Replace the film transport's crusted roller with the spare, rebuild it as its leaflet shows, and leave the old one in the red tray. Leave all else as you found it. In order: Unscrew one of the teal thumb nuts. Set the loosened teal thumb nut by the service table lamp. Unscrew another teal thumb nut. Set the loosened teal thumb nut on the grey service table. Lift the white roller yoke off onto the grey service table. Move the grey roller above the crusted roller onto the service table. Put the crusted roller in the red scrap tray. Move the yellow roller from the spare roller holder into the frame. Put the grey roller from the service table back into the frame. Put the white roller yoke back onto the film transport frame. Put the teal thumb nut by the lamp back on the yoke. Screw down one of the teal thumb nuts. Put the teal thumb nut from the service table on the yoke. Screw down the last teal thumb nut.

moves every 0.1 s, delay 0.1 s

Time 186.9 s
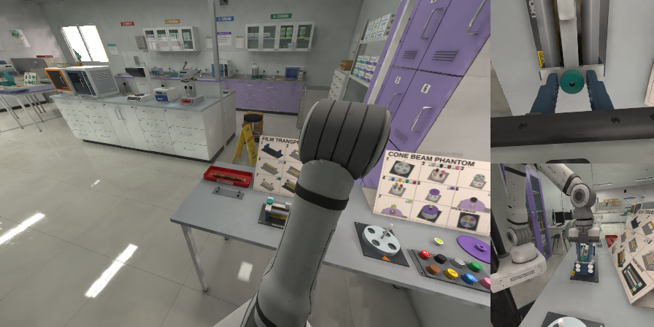C534 R573640367500600500507500600034e532526305

R500500500500445500500
R499499500500445500500
R500500500500444500500
R500500500500444500500
R500500500500445500500
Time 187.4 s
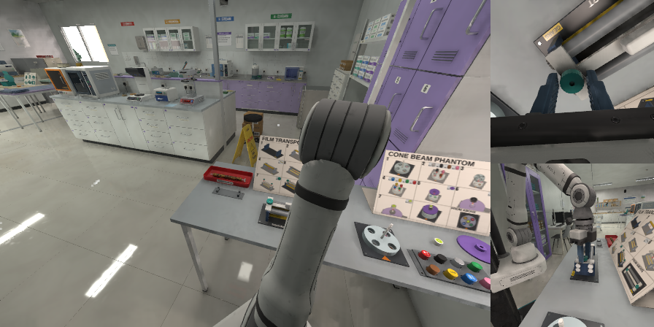C534 R573640367500600500418500557034e532526304

R500500500500445500500
R500500500500445499500
R500500500500445499500
R500499500500444500500
R500500500500444500500
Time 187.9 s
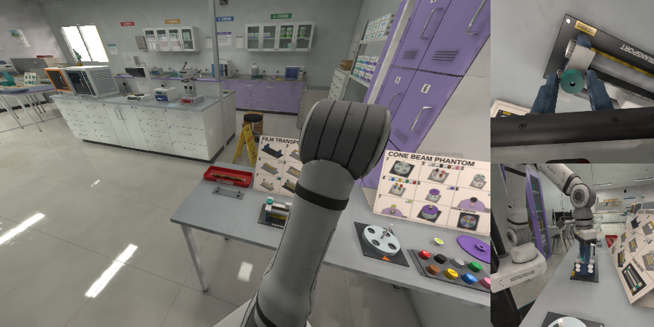C534 R573640367500600500405500470034e532526304

R500500500500445500500
R500500500500445500500
R500500500500445499500
R500500500500444499500
R500499500500444500500
